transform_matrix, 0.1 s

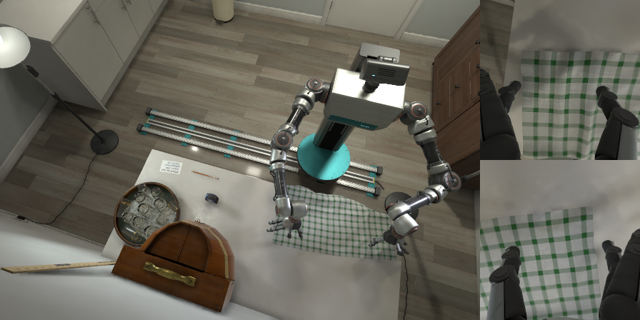R 803 -189 828, 33 0 -94, 6 -100 2, 126, tips 0 -74 146, 23 101 130, 0 73 147, -23 99 132. L 720 300 827, 29 7 -95, 18 -98 -1, 116, tips 0 66 145, 23 -101 131, 0 -67 147, -23 -103 129. Base. Camera 1069 -325 2272, -37 -15 -92, -31 95 -3
right matrix: 0.941 0.058 0.334 0.803 0.060 -0.998 0.002 -0.189 0.333 0.018 -0.943 0.828; gripper: 0.126; thumb: 0.000 -0.074 0.146; index: 0.023 0.101 0.130; middle: 0.000 0.073 0.147; ring: -0.023 0.099 0.132
left matrix: 0.940 0.177 0.292 0.720 0.165 -0.984 0.065 0.300 0.299 -0.013 -0.954 0.827; gripper: 0.116; thumb: 0.000 0.066 0.145; index: 0.023 -0.101 0.131; middle: 0.000 -0.067 0.147; ring: -0.023 -0.103 0.129
base: 0.000 0.000 0.000

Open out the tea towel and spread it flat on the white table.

right matrix: 0.922 0.048 0.383 0.797 0.053 -0.999 -0.004 -0.196 0.383 0.024 -0.924 0.834; thumb: 0.000 -0.076 0.145; index: 0.023 0.103 0.128; middle: 0.000 0.074 0.147; ring: -0.023 0.103 0.128
left matrix: 0.925 0.152 0.348 0.715 0.137 -0.988 0.070 0.305 0.354 -0.017 -0.935 0.832; gripper: 0.126; thumb: 0.000 0.073 0.145; index: 0.023 -0.103 0.129; middle: 0.000 -0.075 0.146
